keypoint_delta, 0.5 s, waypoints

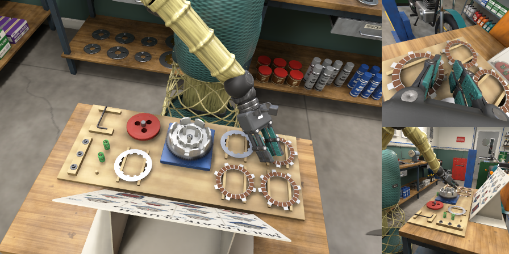R 293 700 475, 47 61 -63, -80 0 -60, 30. Camera 752, 6 78 63, 100 -8 0

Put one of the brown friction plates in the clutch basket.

R500503500501501499501500499
